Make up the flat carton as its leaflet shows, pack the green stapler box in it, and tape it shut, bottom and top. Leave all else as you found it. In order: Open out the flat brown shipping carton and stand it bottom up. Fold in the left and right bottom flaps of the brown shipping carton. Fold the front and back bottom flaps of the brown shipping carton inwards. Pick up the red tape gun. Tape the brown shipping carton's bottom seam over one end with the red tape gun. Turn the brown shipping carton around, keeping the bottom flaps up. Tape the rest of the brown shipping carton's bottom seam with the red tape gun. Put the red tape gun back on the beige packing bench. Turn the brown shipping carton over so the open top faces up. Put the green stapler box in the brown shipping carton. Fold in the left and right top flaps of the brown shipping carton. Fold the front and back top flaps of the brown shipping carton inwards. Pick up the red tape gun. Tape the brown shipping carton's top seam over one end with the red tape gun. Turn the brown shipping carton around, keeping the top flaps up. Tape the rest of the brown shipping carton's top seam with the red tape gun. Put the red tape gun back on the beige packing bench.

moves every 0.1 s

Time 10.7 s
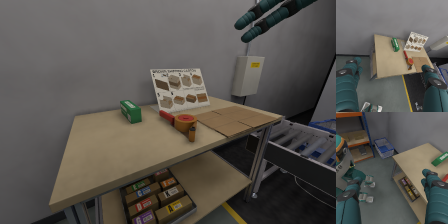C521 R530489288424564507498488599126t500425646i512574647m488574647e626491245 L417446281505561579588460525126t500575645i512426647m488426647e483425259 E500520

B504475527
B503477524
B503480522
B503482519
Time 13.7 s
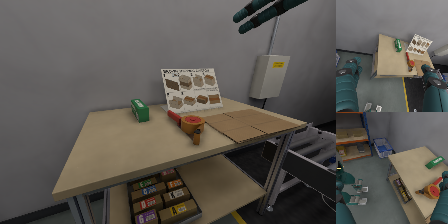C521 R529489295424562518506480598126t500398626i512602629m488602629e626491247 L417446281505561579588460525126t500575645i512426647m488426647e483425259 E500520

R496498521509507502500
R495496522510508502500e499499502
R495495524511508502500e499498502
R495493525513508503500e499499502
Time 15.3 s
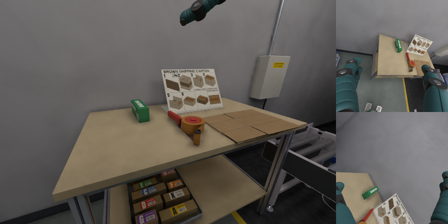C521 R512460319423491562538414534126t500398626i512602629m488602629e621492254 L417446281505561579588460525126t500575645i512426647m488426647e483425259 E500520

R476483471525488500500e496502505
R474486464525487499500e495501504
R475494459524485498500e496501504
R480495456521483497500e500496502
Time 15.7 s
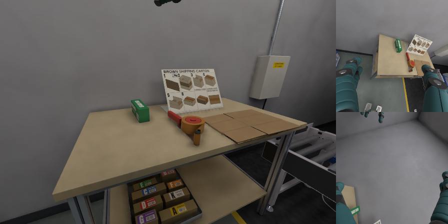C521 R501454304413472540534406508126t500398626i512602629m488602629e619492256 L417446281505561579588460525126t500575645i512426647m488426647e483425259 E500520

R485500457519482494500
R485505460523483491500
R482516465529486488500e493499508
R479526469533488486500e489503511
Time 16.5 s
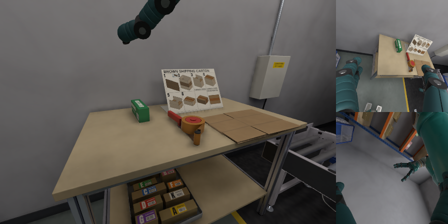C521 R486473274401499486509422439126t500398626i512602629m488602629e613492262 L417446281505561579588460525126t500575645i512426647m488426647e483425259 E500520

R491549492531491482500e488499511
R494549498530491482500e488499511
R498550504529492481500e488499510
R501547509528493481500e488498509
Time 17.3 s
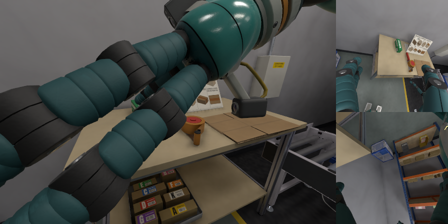C521 R485515278422562490505490401126t500398626i512602629m488602629e603493270 L417446281505561579588460525126t500575645i512426647m488426647e483425259 E500520

R509536516520495481500e487500509
R510531517519496482500e487499508
R510527516518496483500e488500507
R510521516517496485500e489499506
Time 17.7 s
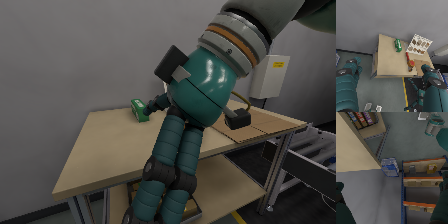C521 R490530285441580506513517402126t500398626i512602629m488602629e598493274 L417446281505561579588460525126t500575645i512426647m488426647e483425259 E500520

R509518516515497487500e490499505
R509515516513498488500e491500505
R508511514512498489500e491500505
R507508512510499491500e492500504
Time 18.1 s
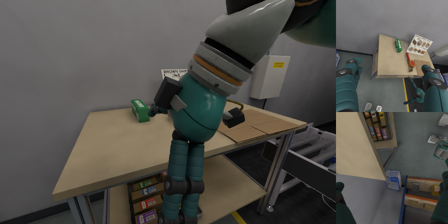C521 R494536292455587521522534408126t500398626i512602629m488602629e594493276 L417446281505561579588460525126t500575645i512426647m488426647e483425259 E500520

R506505510509499492500e494499503
R505504509507499494500e495500502
R503503507505499495500e496500502
R502502505504500496500
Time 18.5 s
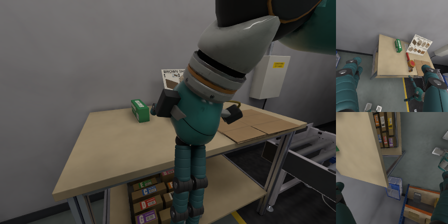C521 R496539297463588530526541413126t500398626i512602629m488602629e592493276 L417446281505561579588460525126t500575645i512426647m488426647e483425259 E500520

R501501503
hold
R501500500
hold
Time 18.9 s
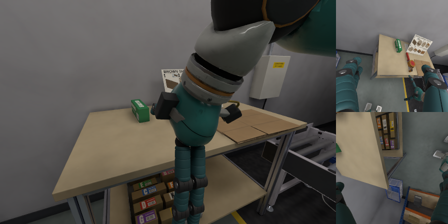C521 R496539297465588532527542413126t500398626i512602629m488602629e592493277 L417446281505561579588460525126t500575645i512426647m488426647e483425259 E500520

hold
hold
L499500500
L497500500500500502500
L495500500499499504500
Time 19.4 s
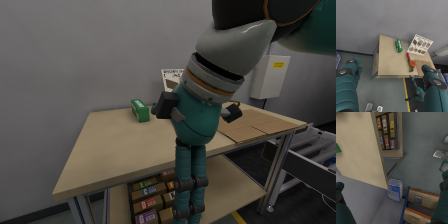C521 R496539297465588532527542413126t500398626i512602629m488602629e592493277 L416446281504561579589462525126t500575645i512426647m488426647e483425259 E500520

L492500500499499506500e497505506
L489500500498499508500e495507509
L485500500498499510500e493508511
L483499499497499512500e494508510
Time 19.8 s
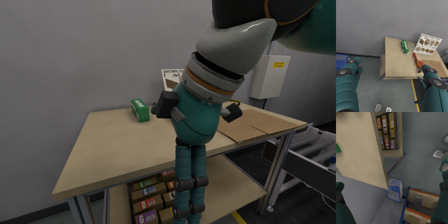C521 R496539297465588532527542413126t500398626i512602629m488602629e592493277 L410446280495563577593474527126t500575645i512426647m488426647e481427262 E500520

L480499498496498515500e493511512
L478499498495498517500e492514514
L476498498494498519500e490516515
L475496497493499520500e489517515
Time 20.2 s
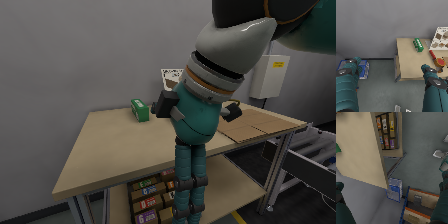C521 R496539297465588532527542414126t500398626i512602629m488602629e592493277 L400445279476565572595501531126t500575645i512426647m488426647e478432268 E500520

L474496496490499522500e487520517
L473493494488499524500e486523518
L473491494486499526500e485526518
L473487494485499528500e485527516
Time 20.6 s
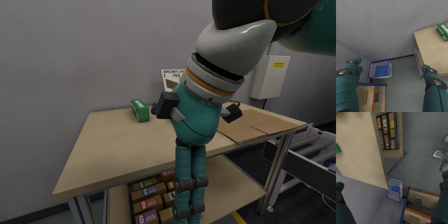C521 R496539297465588532527542414126t500398626i512602629m488602629e592493277 L388442276451564559587541527126t500575645i512426647m488426647e471442275 E500520

L475486494481500529500e483531517
L477483494478500530500e481533516
L480480496476500531500e480535515
L484478499473500532500e479538513
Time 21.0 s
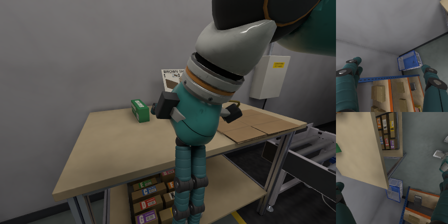C521 R496539297465588532527542413126t500398626i512602629m488602629e592493277 L378434274425553539559581505126t500575645i512426647m488426647e464455282 E500520

L488476501470500532500e478541511
L493473505467500532500e476542507
L499474510463499532500e475545505
L505475516461498533500e475548502
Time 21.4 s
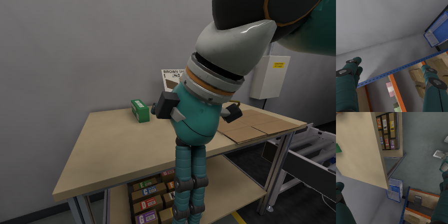C521 R496539297465588532527542413126t500398626i512602629m488602629e592493277 L375422276405526517517589459126t500575645i512426647m488426647e454473285 E500520

L509477518461496532500e472549499
L514479515465492531500e468547495
L521480515468488533500e467549490
L535478520469487538500e467550486
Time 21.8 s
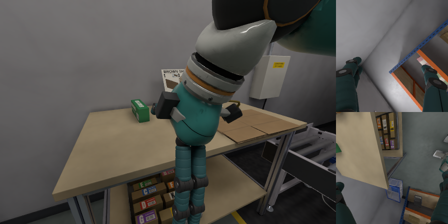C521 R496539297465588532527542413126t500398626i512602629m488602629e592493277 L383411283402482501489557418126t500575645i512426647m488426647e441494283 E500520

L552478529468487543500e467549481
L568489539467487546500e467549476
L581505548467488548500
L590527555467490549500
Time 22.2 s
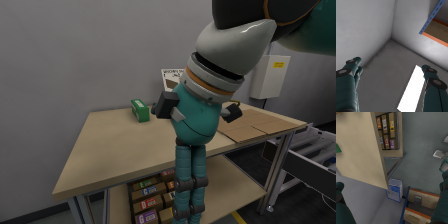C521 R496539297465588532527542413126t500398626i512602629m488602629e592493277 L415408301434425510486500401126t500575645i512426647m488426647e427514274 E500520

L596552558467492549500
L598578556468495550500
L598604549468498551500
L596626539468505550500
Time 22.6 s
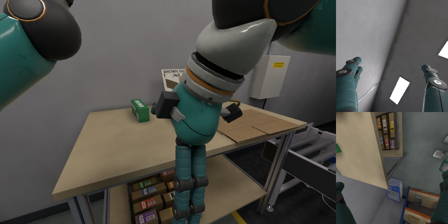C521 R496539297465588532527542413126t500398626i512602629m488602629e592493277 L458445325496413549511451414126t500575645i512426647m488426647e414531256 E500520

L584619533470519541500e472514466
L564587533471532525500e477496490
L545557534470537512500e481483508
L533546532467536505500
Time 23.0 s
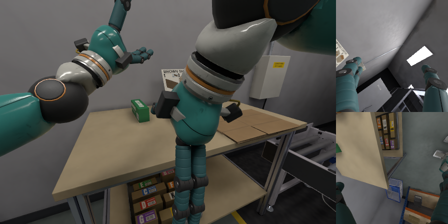C521 R496539297465588532527542413126t500398626i512602629m488602629e592493277 L485482339548446569498421439126t500575645i512426647m488426647e405532249 E500520

L524543527463533502500
L517541521461529500500
L509538515460525499500e487476514
L502537510459521499500e484472514
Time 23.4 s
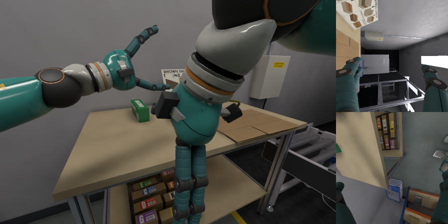C521 R496539297465588532527542413126t500398626i512602629m488602629e592493277 L492501347576484563483402496126t500575645i512426647m488426647e400524254 E500520

L496534505459518500500
L491530500460515500500
L487523496460512500500e488475509
L484518493461510500500
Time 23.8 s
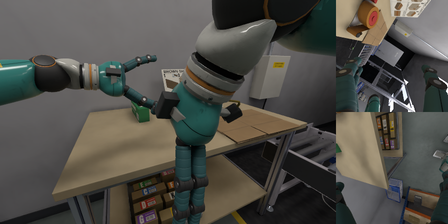C521 R496539297465588532527542413126t500398626i512602629m488602629e592493277 L488514345588516545486418555126t500575645i512426647m488426647e394513259 E500520

L482514490462508500500
L480509488464506500500
L479504487465505500500e493481505
L479500486467504501500e495483504
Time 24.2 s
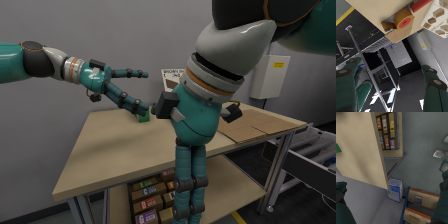C521 R496539297465588532527542413126t500398626i512602629m488602629e592493277 L480517340591534524492458590126t500575645i512426647m488426647e390504261 E500520

L479498485469503502500e495483504
L482499484472503504500e496482505
L489507484476503509500e501485508
L497515486481504515500e506487511
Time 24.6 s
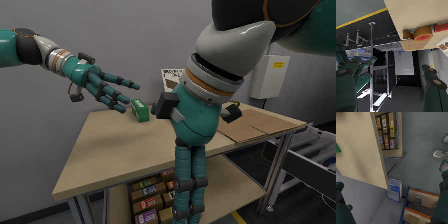C521 R496539297465588532527542413126t500398626i512602629m488602629e592493277 L473519332588548504498495600126t500575645i512426647m488426647e389497263 E500520

L503522489487503518500e510490513
L505525492492502519500e511492512
L503521495496502517500e511492510
L501519496497501516500e510494509
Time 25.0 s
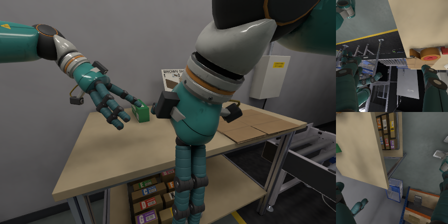C521 R496539297465588532527542413126t500398626i512602629m488602629e592493277 L474529329573568495501507600126t500575645i512426647m488426647e393494268 E500520

L500516498497500514500e509494508
L500513498498500513500e508495507
L498509499499500511500
L498508500500500509500
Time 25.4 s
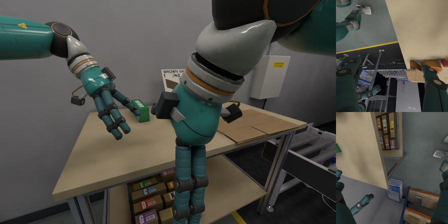C521 R496539297465588532527542413126t500398626i512602629m488602629e592493277 L473535328559580493499509600126t500575645i512426647m488426647e396491271 E500520

L498507501500499507500
L499504500500499504500
L500502500500500502500
L499501500
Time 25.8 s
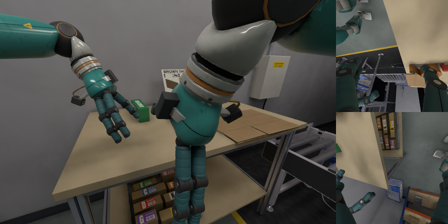C521 R496539297465588532527542413126t500398626i512602629m488602629e592493277 L473537328555583493498509600126t500575645i512426647m488426647e398490272 E500520

hold
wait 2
Rt500508506i500492505m500492505 Lt500492500i500508500m500508500
Rt500512510i500487508m500487508 Lt500488500i500512500m500512500
Rt500512510i500487508m500487508 Lt500489500i500512500m500512500
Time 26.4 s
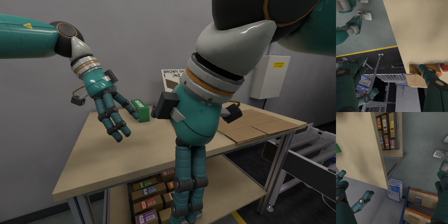C521 R496539297465588532527542413126t500406632i512593634m488593634e592493277 L473537328555583493498509600114t500566646i512435647m488435647e398490272 E500520

Rt500511509i500488508m500488508 Lt500491499i500511499m500511499
Rt500512508i500489507m500489507 Lt500493500i500511500m500511500
Rt500512508i500488508m500488508 Lt500494500i500511500m500511500
Rt500512507i500488507m500488507 Lt500494500i500512500m500512500
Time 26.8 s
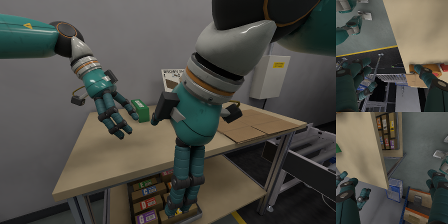C521 R496539297465588532527542413126t500419642i512581643m488581643e592493277 L473537328555583493498509600093t500558646i512448647m488448647e398490272 E500520

Rt500510505i500489505m500488505 Lt500493500i500512500m500512500
Rt500509503i500488503m500488503 Lt500493500i500512500m500512500
Rt500507501i500489501m500490501 Lt500492500i500505500m500505500
Ri500487500m500488500 Lt500491500i500505500m500505500
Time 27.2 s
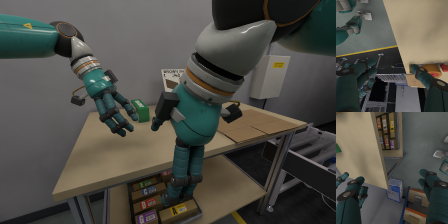C521 R496539297465588532527542413119t500430646i512566647m488567647e592493277 L473537328555583493498509600073t500549646i512459647m488459647e398490272 E500520

Rt500504500i500489500m500489500 Lt500491500i500503500m500503500
Rt500508500i500489500m500489500 Lt500491500
Rt500510500i500488500m500488500 Lt500497500i500505500m500505500
Rt500509499i500488500m500488500 Lt500499500i500501500m500501500
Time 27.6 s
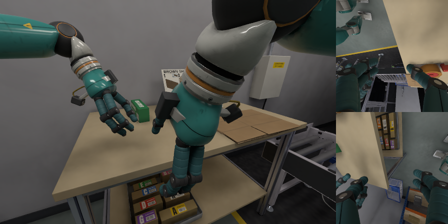C521 R496539297465588532527542413096t500439646i512552647m488553647e592493277 L473537328555583493498509600061t500541646i512463647m488463647e398490272 E500520

Rt500508499i500488500m500488500 Lt500496499i500504499m500504499
Rt500508500i500488500m500488500 Lt500498500i500499500m500499500
Rt500509500i500488500m500488500 Lt500498500
Rt500509500i500488500m500488500
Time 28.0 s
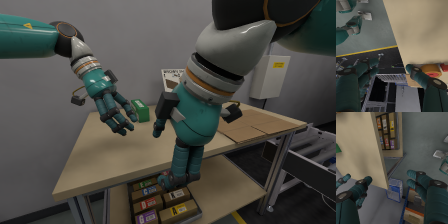C521 R496539297465588532527542413073t500449646i512539647m488539647e592493277 L473537328555583493498509600059t500539646i512463647m488463647e398490272 E500520

Rt500510500i500488500m500488500
Rt500510500i500495500m500495500
Rt500510500i500495500m500495500
Rt500511500i500497500m500496500
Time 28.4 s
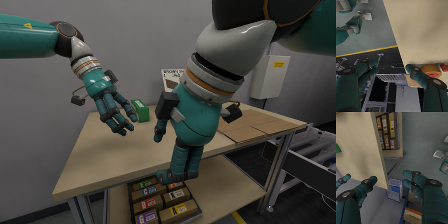C521 R496539297465588532527542413053t500460646i512530647m488531647e592493277 L473537328555583493498509600059t500539646i512463647m488463647e398490272 E500520

Rt500512500
Rt500503499i500496499m500497499
Rt500509498i500491498m500491498
Rt500502500i500499500m500499500
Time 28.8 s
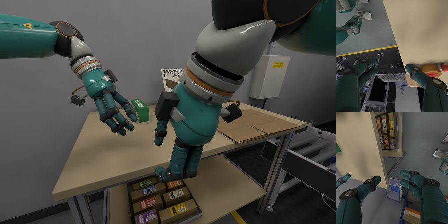C521 R496539297465588532527542413038t500469645i512524646m488524646e592493277 L473537328555583493498509600059t500539646i512463647m488463647e398490272 E500520

Rt500509499i500496499m500495499
Rt500501501i500504501m500504501
hold
hold
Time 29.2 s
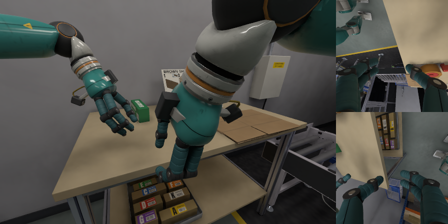C521 R496539297465588532527542413037t500472645i512526646m488526646e592493277 L473537328555583493498509600059t500539646i512463647m488463647e398490272 E500520

hold
Rt500499500
hold
B501498501
B502496501
B502494501
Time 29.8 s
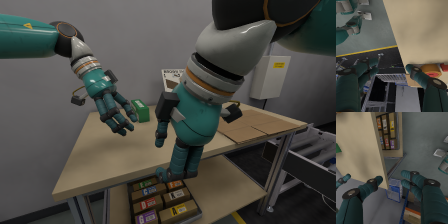C521 R496539297465588532527542413039t500471645i512527647m488527647e592493277 L473537328555583493498509600059t500539646i512463647m488463647e398490272 E500520

B503492502
B504490503
B505488503
B506487504
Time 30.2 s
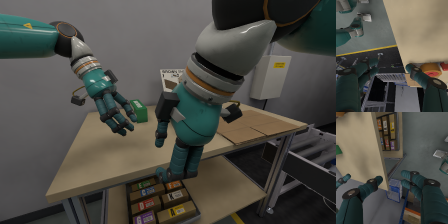C521 R496539297465588532527542413039t500471645i512527647m488527647e592493277 L473537328555583493498509600059t500539646i512463647m488463647e398490272 E500520

B507485504
B508482505
B508480505
B509479506
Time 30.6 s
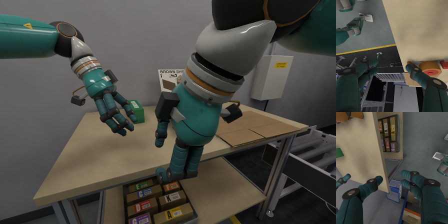C521 R496539297465588532527542413039t500471645i512527647m488527647e592493277 L473537328555583493498509600059t500539646i512463647m488463647e398490272 E500520

B510477506
B511476507
B511474507
B512472508
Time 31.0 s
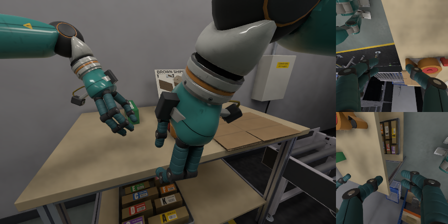C521 R496539297465588532527542413039t500471645i512527647m488527647e592493277 L473537328555583493498509600059t500539646i512463647m488463647e398490272 E500520

B513471508
B514469508
B514468508
B514467509
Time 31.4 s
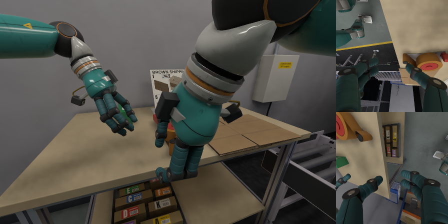C521 R496539297465588532527542413039t500471645i512527647m488527647e592493277 L473537328555583493498509600059t500539646i512463647m488463647e398490272 E500520

B515466510
B515465510
B516463510
B517462510
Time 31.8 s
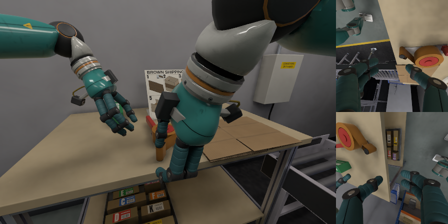C521 R496539297465588532527542413039t500471645i512527647m488527647e592493277 L473537328555583493498509600059t500539646i512463647m488463647e398490272 E500520

B517462510
B517461511
B517461511
B517460511
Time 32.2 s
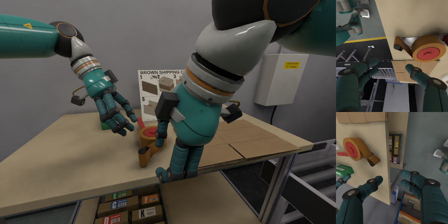C521 R496539297465588532527542413039t500471645i512527647m488527647e592493277 L473537328555583493498509600059t500539646i512463647m488463647e398490272 E500520

B518460511
B518459511
B518459511
B518459511
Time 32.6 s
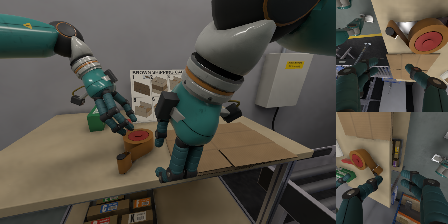C521 R496539297465588532527542413039t500471645i512527647m488527647e592493277 L473537328555583493498509600059t500539646i512463647m488463647e398490272 E500520

B518459512
B518459512
B518459511
B518459511
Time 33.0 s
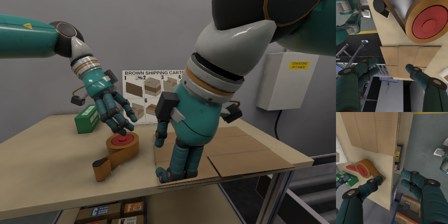C521 R496539297465588532527542413039t500471645i512527647m488527647e592493277 L473537328555583493498509600059t500539646i512463647m488463647e398490272 E500520

B518459511
B517460511
B517461510
B517462510
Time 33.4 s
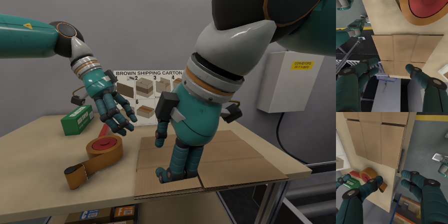C521 R496539297465588532527542413039t500471645i512527647m488527647e592493277 L473537328555583493498509600059t500539646i512463647m488463647e397490272 E500520

B517462510
B516463510
B516464510
B515465510
